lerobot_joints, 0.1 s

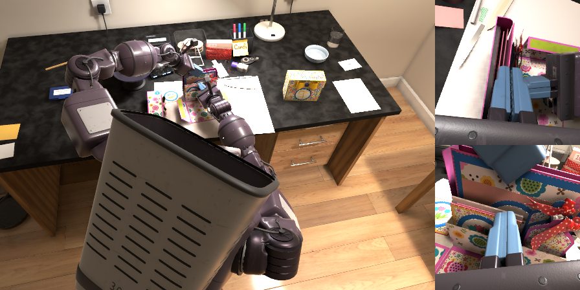R joints 106 -1 -40 56 -148 21 -18, 807 373 826, 48 86 -16, 85 -41 33, 0. L joints -21 118 54 89 -34 32 -49, 822 403 887, 55 -53 -64, -67 -74 5, 1. Torso joints 26. Camera -81 -234 1843, 52 30 -80, 54 -84 4
{"right_j1.pos": 105.7, "right_j2.pos": -1.3, "right_j3.pos": -39.6, "right_j4.pos": 56.4, "right_j5.pos": -148.0, "right_j6.pos": 21.0, "right_j7.pos": -17.7, "right_grip.pos": 0, "left_j1.pos": -21.2, "left_j2.pos": 118.0, "left_j3.pos": 53.8, "left_j4.pos": 89.3, "left_j5.pos": -34.2, "left_j6.pos": 32.3, "left_j7.pos": -49.3, "left_grip.pos": 1, "t1.pos": 25.9}

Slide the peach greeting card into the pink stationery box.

{"right_j1.pos": 105.8, "right_j2.pos": -1.3, "right_j3.pos": -39.7, "right_j4.pos": 56.3, "right_j5.pos": -148.0, "right_j6.pos": 21.1, "right_j7.pos": -17.7, "right_grip.pos": 0, "left_j1.pos": -21.2, "left_j2.pos": 118.0, "left_j3.pos": 53.6, "left_j4.pos": 89.5, "left_j5.pos": -34.3, "left_j6.pos": 31.8, "left_j7.pos": -49.1, "left_grip.pos": 9, "t1.pos": 25.7}
